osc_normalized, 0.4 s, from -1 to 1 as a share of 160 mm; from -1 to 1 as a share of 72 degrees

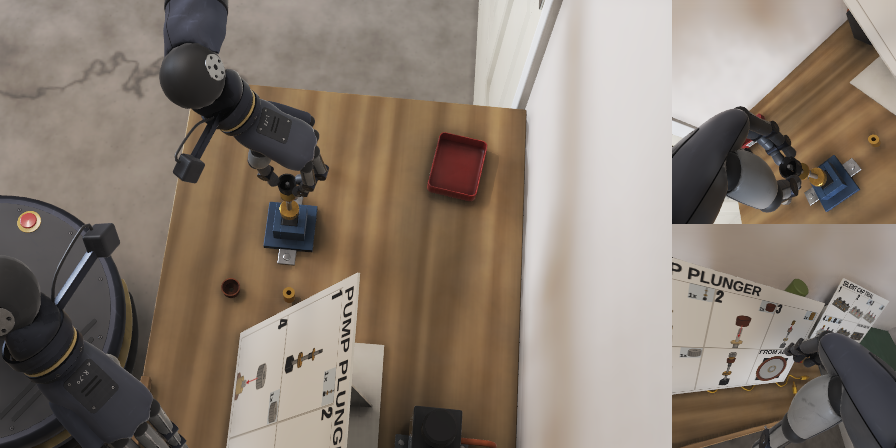R 622 -8 312, 0 0 -100, 100 0 0, 96, tips 15 -12 123, 21 106 124, 4 106 125, -13 107 122, -28 104 102. L 511 343 147, 0 0 -100, -88 -47 0, 18, tips 15 -29 124, 23 -62 125, 6 -62 125, -10 -40 61, -21 -40 55. Base. Camera 927 -73 1360, -25 31 -92, 77 64 1

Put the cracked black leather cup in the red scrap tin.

[0.000, 0.000, 0.000, 0.000, 0.000, 0.000, -1.00, 0.000, 0.000, 0.000, 0.000, 0.000, 0.000, 0.000, 0.000, 0.000, 0.000, 0.000, 0.000, 0.000, 0.000, 0.000, 0.082, 0.137, 0.132, 0.000, -0.001, 0.082, 0.94, 0.000, 0.000, 0.000, 0.000, 0.000, 0.000, 0.000, 0.000, 0.000, 0.001, -0.003, -0.018, -0.004, 0.000, -0.013, 0.000, 0.000, 0.000]
